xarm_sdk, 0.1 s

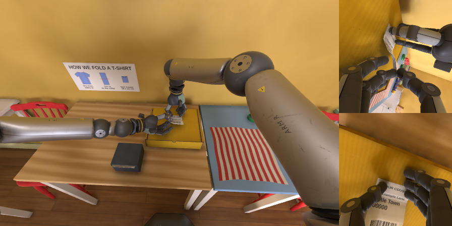R 659 -14 89, 0 1 -100, 41 -91 -1, 30, tips 0 -25 145, 23 23 146, 0 23 146, -23 23 146. L 561 19 125, 48 -78 -40, 30 -28 91, 0, tips 0 11 145, 23 -21 146, 0 -5 143, -23 -21 146. Base. Head 2 46. Camera 136 4 633, 69 2 -72, 3 -100 0
right.set_servo_cartesian([659.2, -13.8, 89.2, -179.5, -0.1, 24.4])
right.set_gripper_position(201)
right.move_thumb(0.0, -24.5, 144.6)
right.move_index(23.0, 23.3, 146.3)
right.move_middle(0.0, 23.0, 146.5)
right.move_ring(-23.0, 23.0, 146.4)
left.set_servo_cartesian([560.9, 19.4, 124.5, 113.5, 5.9, 34.3])
left.set_gripper_position(0)
left.move_thumb(0.0, 11.3, 145.2)
left.move_index(23.0, -21.0, 146.3)
left.move_middle(0.0, -4.7, 143.0)
left.move_ring(-23.0, -21.0, 146.4)
base.move(0.0, 0.0, 0.0)
head.move(1.7, 45.9)

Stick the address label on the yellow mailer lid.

right.set_servo_cartesian([659.9, -13.7, 87.6, -179.4, -0.1, 24.3])
right.set_gripper_position(202)
right.move_thumb(0.0, -25.0, 144.7)
right.move_index(23.0, 22.7, 146.0)
right.move_middle(0.0, 22.8, 146.5)
left.set_servo_cartesian([559.8, 20.2, 124.6, 113.5, 5.9, 34.3])
left.set_gripper_position(4)
left.move_thumb(0.0, 13.1, 145.2)
left.move_index(23.0, -22.5, 146.3)
left.move_middle(0.0, -5.7, 142.9)
left.move_ring(-23.0, -22.5, 146.4)
head.move(1.6, 46.0)
